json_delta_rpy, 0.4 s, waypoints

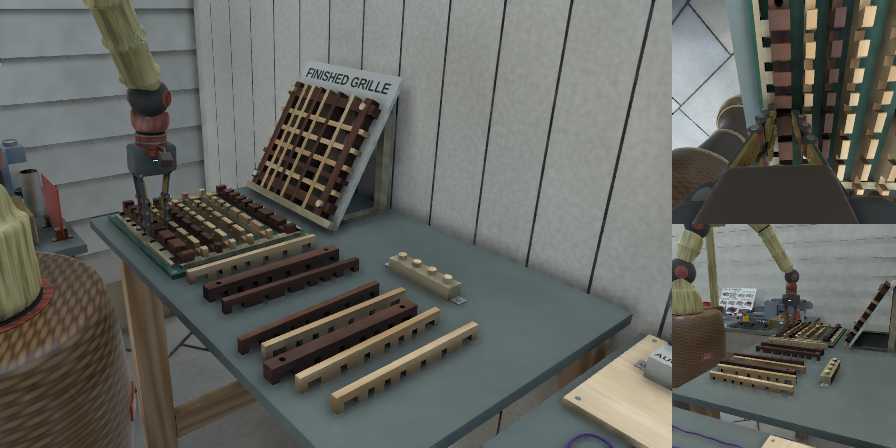R 243 513 897, -5 -1 -100, 93 37 -5, 23. Base. Camera 277 -703 1386, 28 88 -39, 96 -29 2

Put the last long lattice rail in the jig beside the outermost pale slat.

{"arm": {"position": {"x": -1.3, "y": 0.7, "z": -4.8}, "rotation": {"roll": 0.2, "pitch": -2.4, "yaw": -0.3}, "grip": 0.00}, "base": {"forward": 0.0, "left": -0.1, "turn_left": 0.0}}
